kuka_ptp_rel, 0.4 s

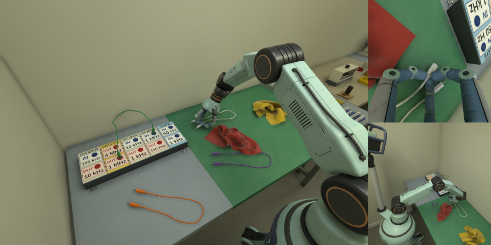R joints 37 54 73 40 60 -65, 525 -263 21, 22 45 -87, 97 0 24, 8, tips 0 -14 132, 11 6 130, -7 5 132. Torso joints 273. Base. Camera 182 381 671, 43 -62 -66, -82 -58 1

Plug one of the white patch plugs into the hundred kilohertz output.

PTP_REL {A1 0.20, A2 -1.98, A3 0.43, A4 -0.60, A5 1.30, A6 1.00}
GRIP(0.0)
SET_thumb({thumb_x 0.0, thumb_y 3.6, thumb_z -0.7})
SET_index({index_x -3.7, index_y -2.0, index_z -2.3})
SET_middle({middle_x 4.3, middle_y -3.1, middle_z -2.6})
